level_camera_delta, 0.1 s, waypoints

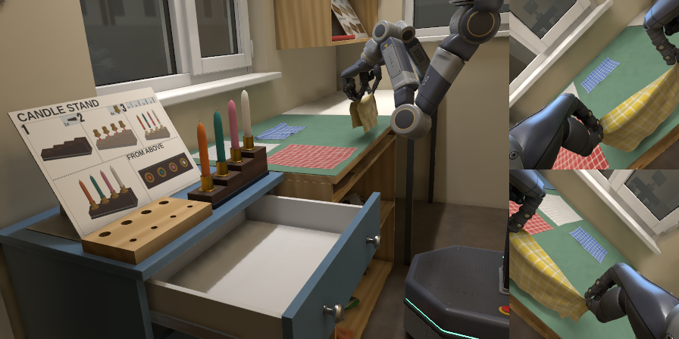R 426 207 1626, -1 100 1, -94 -1 34, 0, tips 15 36 123, 24 46 124, 5 45 122, -10 43 56, -22 42 51. L 327 206 1445, -1 100 1, 79 1 -61, 0, tips 17 -33 122, 21 -42 122, 5 -40 122, -10 -43 56, -22 -42 51. Base. Camera 1121, -2 29 96, 100 8 0

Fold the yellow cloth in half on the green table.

R497501501499500498500t504527488i494487493m500491495r500500500l501500500 L497501501500500499500t501478491i497509495m499508496r499500501l501501500 B498500500
